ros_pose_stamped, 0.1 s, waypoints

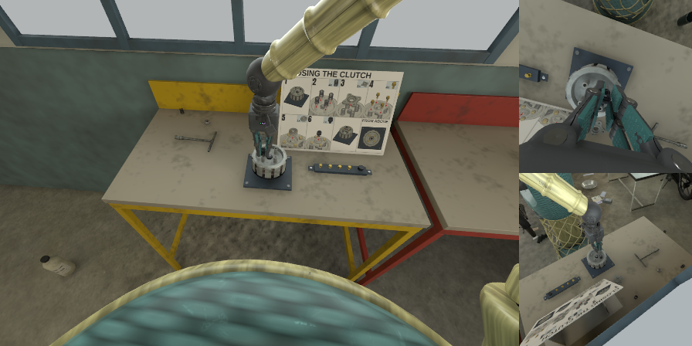R 631 78 145, 1 0 -100, -7 100 0, 13. Base. Camera 126 12 637, 63 10 -77, 15 -99 0
pose: {position: {x: 0.6307, y: 0.0783, z: 0.1445}, orientation: {x: -0.037, y: 0.999, z: -0.001, w: 0.002}}
gripper: {position: 0.0132}
base: {forward: 0.0000, left: 0.0000, turn_left: 0.000}

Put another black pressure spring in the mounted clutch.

pose: {position: {x: 0.6300, y: 0.0775, z: 0.1384}, orientation: {x: -0.035, y: 0.999, z: 0.000, w: 0.001}}
gripper: {position: 0.0072}
